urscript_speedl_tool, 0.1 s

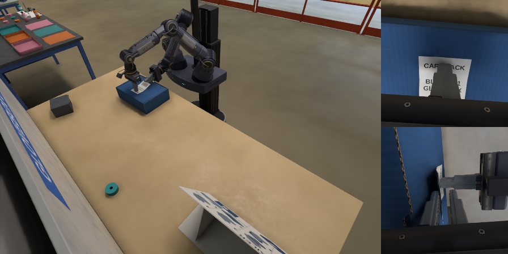R -342 768 1228, -58 14 -80, -9 -99 -11, 14. L -402 778 1159, -1 100 0, -74 0 67, 0. Base. Camera 1675, -4 70 71, 100 6 0

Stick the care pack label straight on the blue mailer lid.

speedl(in_tool([0.006, -0.002, -0.027, 0.00, 0.00, 0.00]), a=5) # right
rq_move(222) # right
speedl(in_tool([0.000, 0.000, 0.000, 0.00, 0.00, 0.00]), a=5) # left
rq_move(255) # left
set_base([0.000, 0.000, 0.00])
